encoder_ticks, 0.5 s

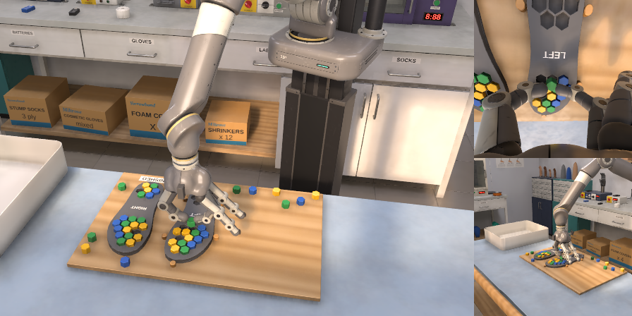R joints 5 59 2 86 -10 42 -127, 663 -23 57, -2 4 -100, -37 93 5, 12, tips 0 -21 158, 30 120 161, 0 14 160, -30 116 163. Torso joints 881. Base. Camera 1385 535 862, -71 -42 -56, -52 86 1
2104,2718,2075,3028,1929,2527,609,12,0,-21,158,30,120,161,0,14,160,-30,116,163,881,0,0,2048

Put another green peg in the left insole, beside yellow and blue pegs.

2102,2724,2076,3027,1929,2520,610,0,0,-19,157,30,120,161,0,12,159,-30,116,164,881,0,0,2048
